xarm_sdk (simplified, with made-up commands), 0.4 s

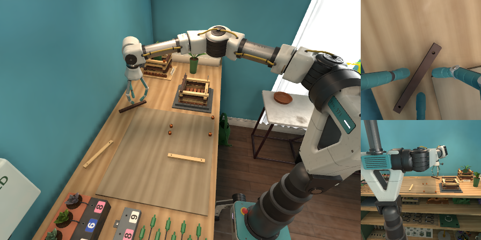R 766 -381 49, 7 0 -100, -66 75 -5, 39, tips 0 -26 199, 22 13 199, -22 13 199. Base. Camera 461 407 721, 5 -70 -71, -99 -10 3
arm.set_servo_cartesian([765.6, -381.2, 48.8, -177.2, 2.8, -138.2])
arm.set_gripper_position(191)
arm.move_thumb(0.0, -26.1, 199.4)
arm.move_index(22.5, 13.1, 199.2)
arm.move_middle(-22.5, 13.1, 199.3)
base.move(0.0, 0.0, 0.0)

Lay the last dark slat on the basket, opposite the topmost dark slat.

arm.set_servo_cartesian([764.5, -382.0, 44.0, -177.2, 2.8, -138.3])
arm.set_gripper_position(192)
arm.move_thumb(0.0, -25.9, 199.2)
arm.move_index(22.8, 13.2, 199.5)
arm.move_middle(-22.8, 13.2, 199.6)
base.move(-0.1, 0.1, 0.0)
